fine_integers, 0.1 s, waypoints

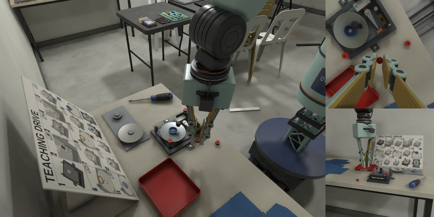R 879 -78 867, 1 -1 -100, -74 67 -1, 14. Base. Camera 1180 197 1360, -39 -62 -68, -84 55 -3
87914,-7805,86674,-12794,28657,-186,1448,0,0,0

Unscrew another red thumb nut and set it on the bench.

87155,-6393,83833,-8025,30351,3,779,22,3,0
